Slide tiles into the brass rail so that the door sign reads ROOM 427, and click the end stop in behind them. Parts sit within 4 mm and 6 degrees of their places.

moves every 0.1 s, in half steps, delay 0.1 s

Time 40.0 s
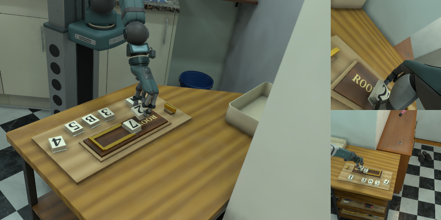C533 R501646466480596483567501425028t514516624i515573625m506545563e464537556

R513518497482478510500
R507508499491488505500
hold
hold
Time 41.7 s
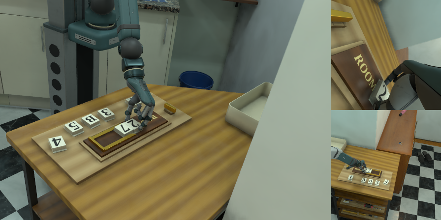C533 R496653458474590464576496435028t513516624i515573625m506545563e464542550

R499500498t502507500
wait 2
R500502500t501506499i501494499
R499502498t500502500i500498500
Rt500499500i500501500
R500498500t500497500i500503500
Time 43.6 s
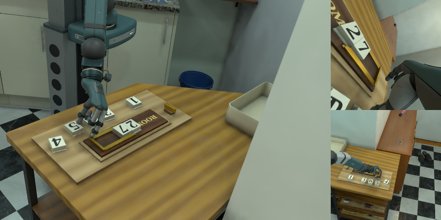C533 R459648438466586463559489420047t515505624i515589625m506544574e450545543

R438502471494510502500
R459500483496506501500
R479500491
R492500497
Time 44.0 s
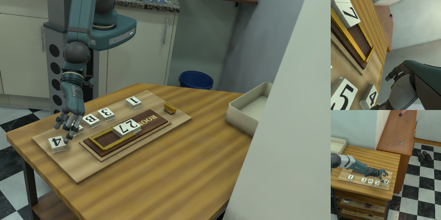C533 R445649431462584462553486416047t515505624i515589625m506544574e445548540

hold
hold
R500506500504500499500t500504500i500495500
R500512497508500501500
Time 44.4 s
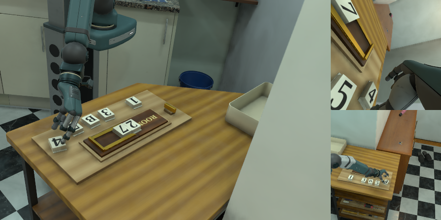C533 R444649431462584462553486416046t515505624i515589625m506544574e445549540

R500518497511500501500t500504500
R500520497513500500500t500504500i500495500
R500522497513500500500i500495500
R500522497511500501500t500503500i500495500
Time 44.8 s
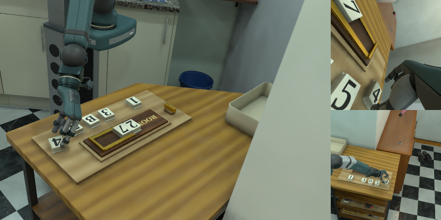C533 R444653430462587469553493415038t515510625i515582625m506544574e445552537

R502520499508500501500t500503500i500495500
R502514499506500500500t500503500i500495500
R502506499503500500500t500504500i500495500
Rt500504500i500495500
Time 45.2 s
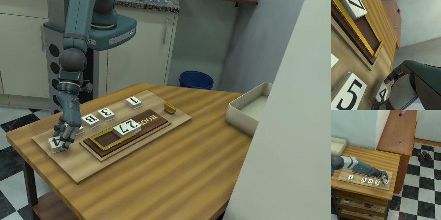C533 R444656430462589474553498415033t515513624i515577625m506544574e445554536

Rt500504500i500495500
Rt501500500i500499500
Rt501504499i501495499
Rt501509499i501491498m500500497
Rt500511499i501489498
Rm500500497
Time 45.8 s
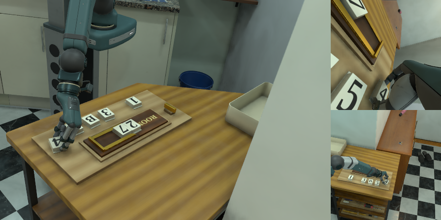C533 R444657430462589474553498415028t515515624i515573625m506544572e445554535

Rt500512498i501489498m500500497
Rm500500497
R500496500t501511499m500500497
R500480500t501509499i501490498m500500497
R501462502i501491498m500500497
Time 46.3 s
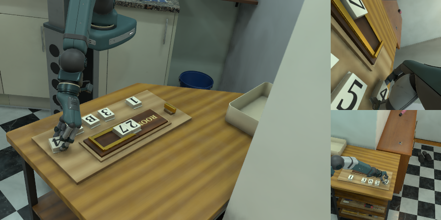C533 R444656430462589474553498415027t515516624i515572625m507544568e445553536

R509440508500498500500t501509499i501492499m500500497
R523428515502498499500m500500497
R546436526503494497500t500508499m500501498
R569460541503492497500
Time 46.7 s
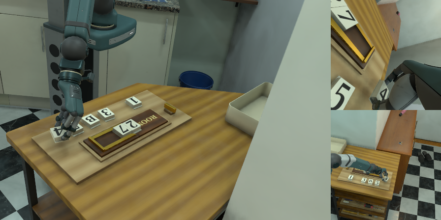C533 R447645432462589474554498416028t515516624i515573625m507544564e446547541

R584480549502490496500
R592492556503488495500
R595498556503488495500
R598500556503488495500
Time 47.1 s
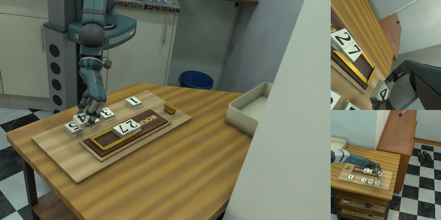C533 R463640441467590473559498420028t515516624i515573625m507545563e451540548

R596500557505486496500i501492499
R597500559505486496500
R598506556505486496500
R594516554505488496500
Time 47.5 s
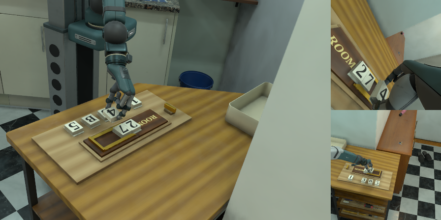C533 R483640453472592472567498426028t515516624i515573626m507545563e458536554

R580528547505490496500
R565536539505492496500
R545534525503494497500
R529528515502496499500
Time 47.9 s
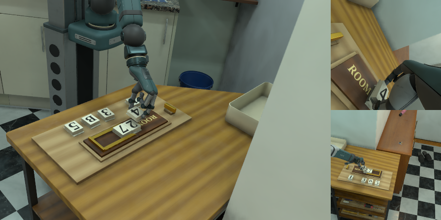C533 R499645463477593473573498431028t515516624i515573626m507545563e463537556

R515514508
hold
hold
hold
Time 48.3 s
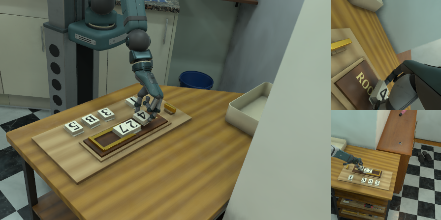C533 R503649465478594473574498433028t515516624i515573626m507545563e465538555

R500514500497500500500
R497526500
R498524501497498500500
R500514500
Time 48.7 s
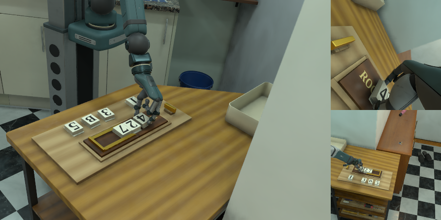C533 R503652465478593472574497433028t515516624i515573626m507545563e466539553

R491506489497500503500
R478502477495500504500
R474502472495500504500
R476502475495500504500
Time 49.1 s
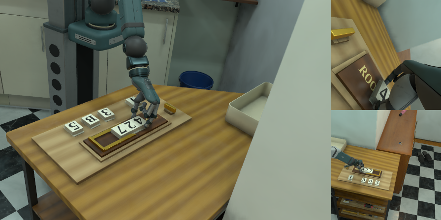C533 R500653462477592469574497433028t514516624i515573626m507545563e466541552

R479500478495500504500
R482500482
R491502489498500501500
hold
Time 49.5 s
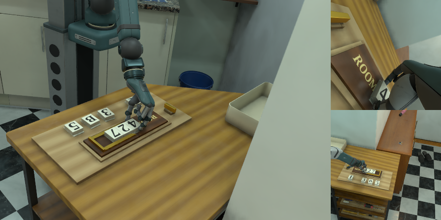C533 R496653458474591467574497433028t514516624i515573626m507545563e464542550

hold
R499500498t501506500i500494499
Rt500502500i500498500
R499502498t500499500i500501500
R503500503499500498500t500497500i500503500
R518496524492496497500t500495500i500505500
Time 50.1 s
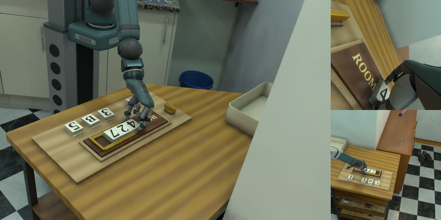C533 R496653457474591467574497433030t514514624i515574626m507545563e464542549

R535494541484490493500t501490500i501513500m500499505
R546492529477490491500t501495500i501510500m500500506
R545492504475492490500m500500506
R535496483478496490500t500501500i500501500m500500506
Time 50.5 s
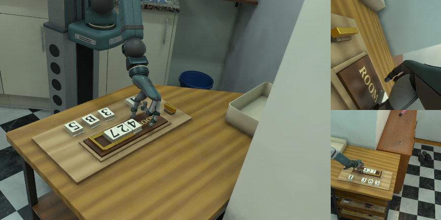C533 R504652462482586452578483439043t515507624i516586626m507544569e467541552

R520496475478498490500m500499505
R499494472478502490500
R480496470479506491500
R471496469481506493500
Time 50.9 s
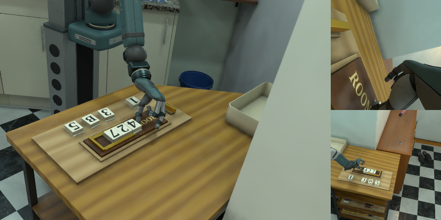C533 R506650456487580441576470442042t515508624i515586626m507543574e468543550

R471498472485506495500
R476498478486506496500
R479498481488504495500
R488500489
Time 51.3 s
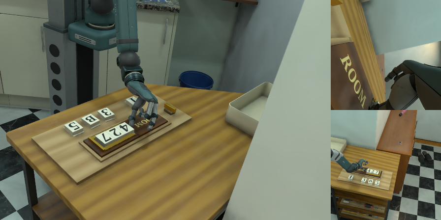C533 R500650451487573433572461443042t515508624i515586626m507543574e467546546

hold
R499500498
R499500498500500500500
hold
R500500500
R502496506t499495500i499504500
R509488513502498499500i500504500
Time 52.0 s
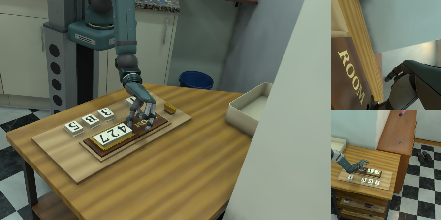C533 R499650450488572432571459443042t516508624i515586626m507543574e466547545

R520484533503498495500
R532486556508496491500t500499500
R542486574511494488500
R550486586512492487500
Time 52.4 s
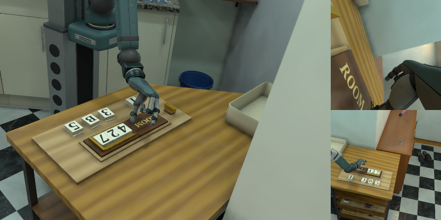C533 R503647457492575434571458443048t515504624i515589626m507543574e467543549

R554486591514492485500
R554486591515492487500
R551490588515492487500
R548496580514492488500
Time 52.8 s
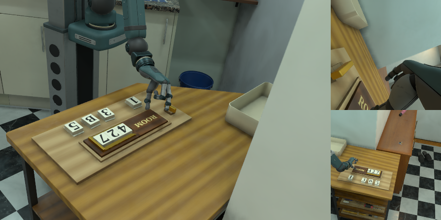C533 R514644475503581441570456443048t515504624i515589626m507543574e469536559

R540502566512492492500
R529504546509494495500
R518504527505496496500
R510502512
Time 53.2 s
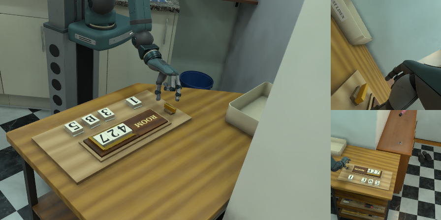C533 R523644490511585449570457443048t515504624i515589626m507543574e471533565

hold
hold
R500500500
R504504499507500505500t501504500i500497500
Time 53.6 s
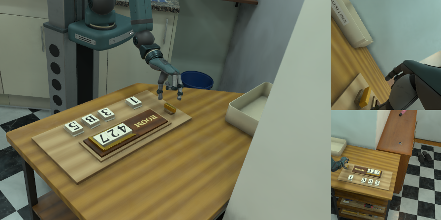C533 R523645491512585449570456443048t515504624i515589626m507543574e471533565

R510510497518498511500
R515516495526498518500t500504500
R515522495531498521500t500504500i500497500
R515526495532500522500t500504500
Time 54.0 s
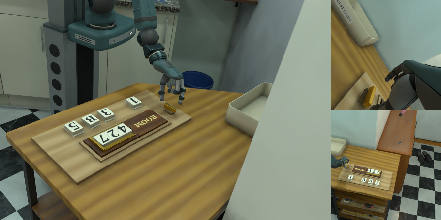C533 R525647490504592461574471439043t515508624i515587626m507543574e471533566

R512528495532500522500t500504500i500497500
R509524495527500519500t500504500i500497500
R505518496518500511500i500496500
R502512499511500507500t500498500
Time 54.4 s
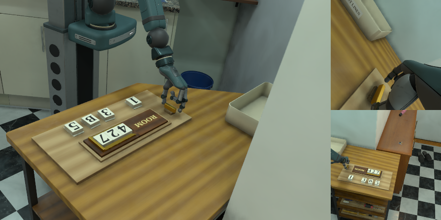C533 R527654490490598482577496436036t515511624i515582626m507543574e474536562

Rt500498500i500496500
Ri500495500
hold
Ri500494500
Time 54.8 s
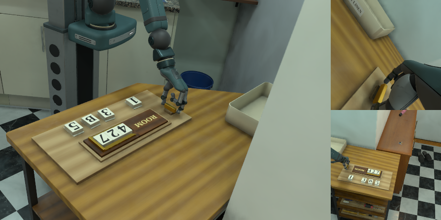C533 R527654490488598484577499436036t515510624i515577626m507543574e474537562

Ri500494500
Ri500494500
Ri500493500
Rt500501500i500498499
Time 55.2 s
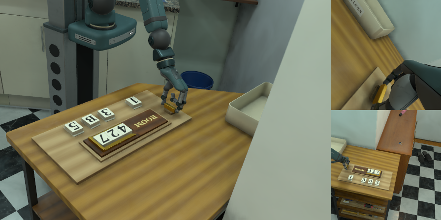C533 R527654490488598484577499436033t515509624i515572626m507543574e474537562

Rt500506500i500494499
Rt501510500i501491498m500500497
R500494500t500513499i501488497
R500482500i501488497m500500497
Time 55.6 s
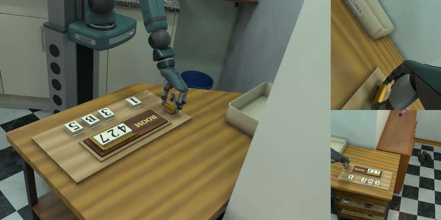C533 R527654490488598484577499436031t515511625i515570626m507543572e474537562

R497470497t500513499i501486497m500500497
R491462492497500500500m500500497
R476468475494502502500m500500497
R458482454490502503500
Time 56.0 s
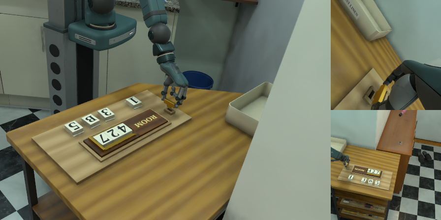C533 R525647488488598482576498435030t515511625i515569625m507543568e471534565

R443496436488504505500i502487497m500500497
R434502425485504507500
R428502422484504509500
R427500420484504509500m500501498
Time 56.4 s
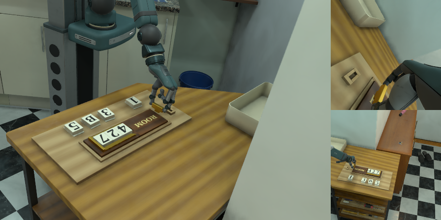C533 R512647473483595473575495434030t515511625i515569625m507543565e467536559

R431500425484502509500
R436500431485502507500
R448502445488502508500m500501498
R462500462491502505500
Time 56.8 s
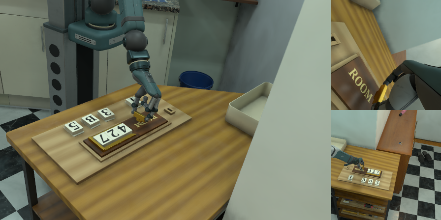C533 R500647460478591465574492433031t515511625i515569625m507544564e465538554

R476504478
R489508491497500503500
R496510495
R499508498
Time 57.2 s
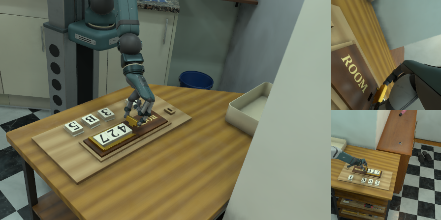C533 R496648455476589462574492434031t515511625i515569625m507545562e463540551

R500504500
hold
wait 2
R498502501
R498506504
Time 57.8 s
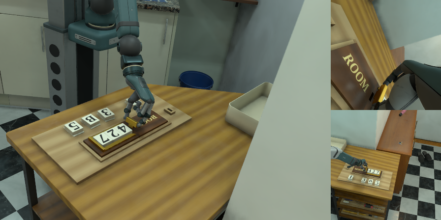C533 R496649455476589462574492434031t515511625i515569625m507545562e463541551

R498510504498498501500
R500510503
R498508501
R498506501
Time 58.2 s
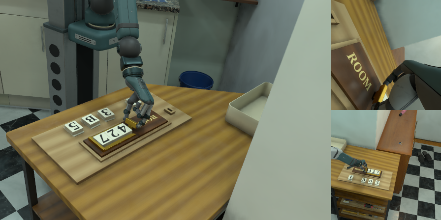C533 R496651456476589461575492434031t515511625i515569625m507545562e464541550

R498504504
R500502506
R500504503503500500500
R497506497507500502500
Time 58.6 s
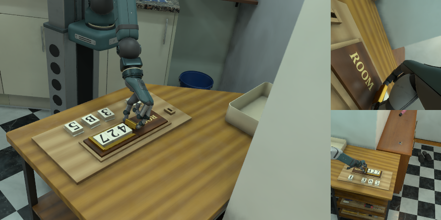C533 R495652457476589461575492434031t515511625i515569626m507545562e464541550

R496506493508500503500
R496504493508500503500
R498502494505500503500
R498502494504500502500
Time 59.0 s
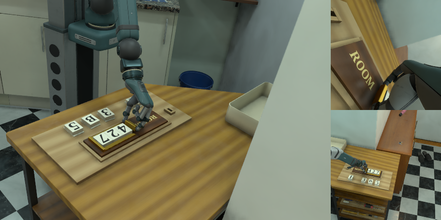C533 R495653456474590466575497434031t515511625i515570626m507545562e464542549

hold
hold
R500498500
hold
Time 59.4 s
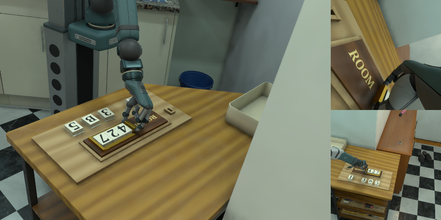C533 R495653455473591468575499434031t515511625i515570626m507545562e464543548

Rt500507500i501493499
R500500500t500501500i500499500
R500502500t500498500i500502500
Rt500496500i500504500
R500496500t500490499i500516499m500499503
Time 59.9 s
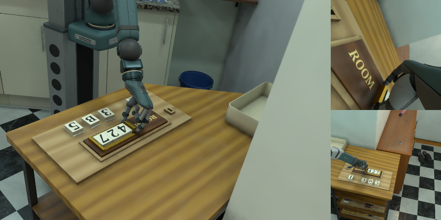C533 R495653455473591467575498434034t515509625i515571626m507545562e464543548

R500484500t500488499i500520499m500499506
R503478497t500495500i500514500m500500507
R508478494500498500500t500502500m500500506
R517484486m500500506
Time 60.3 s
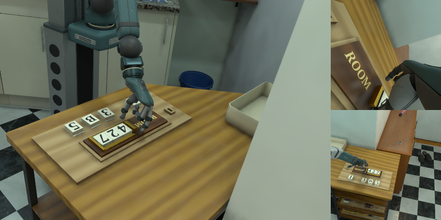C533 R495650455473591467575498434053t515500624i515590625m507544569e464542549

R526490475500496500500
R530498474
R527502477500496500500
R520508486i501499500m499499501
